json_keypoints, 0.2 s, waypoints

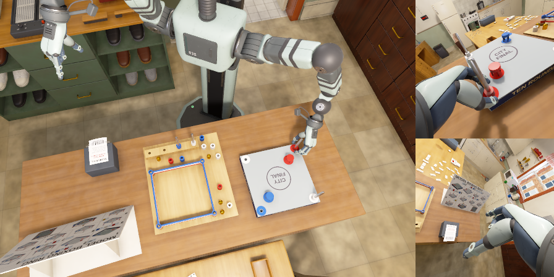R 519 -216 534, 0 0 -100, 100 0 0, 61, tips 13 -11 103, 13 89 104, 5 36 63, -8 34 55. L 288 504 55, 26 -39 -88, -83 -56 1, 32, tips 13 -17 104, 20 -61 106, 5 -61 105, -9 -35 49. Base. Camera 829 333 1137, -37 -16 -92, -38 92 -1
{"right": {"points": [519.1, -215.6, 654.2, 478.6, -215.8, 534.3, 559.2, -215.7, 534.1], "thumb": [12.7, -10.6, 103.2], "index": [13.1, 88.9, 103.9], "middle": [5.2, 36.3, 62.6], "ring": [-8.4, 33.7, 55.4]}, "left": {"points": [257.8, 551.3, 160.8, 266.9, 489.7, 55.0, 310.1, 518.6, 54.6], "thumb": [12.7, -16.6, 104.4], "index": [19.7, -61.0, 105.7], "middle": [5.0, -61.4, 105.2], "ring": [-9.1, -35.1, 49.1]}, "base": [0.0, 0.0, 0.000]}

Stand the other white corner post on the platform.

{"right": {"points": [519.0, -215.8, 654.2, 478.3, -215.9, 534.2, 559.4, -215.8, 534.1], "thumb": [12.5, -10.3, 103.3], "index": [13.4, 89.0, 104.3], "middle": [5.4, 36.9, 63.3], "ring": [-8.4, 33.3, 55.9]}, "left": {"points": [258.0, 551.9, 180.3, 266.0, 489.6, 74.4, 311.4, 520.0, 74.1], "thumb": [13.0, -15.2, 104.3], "index": [19.7, -62.2, 105.7], "middle": [5.0, -62.6, 105.2], "ring": [-8.1, -34.2, 53.6]}, "base": [-0.3, 0.1, 0.000]}
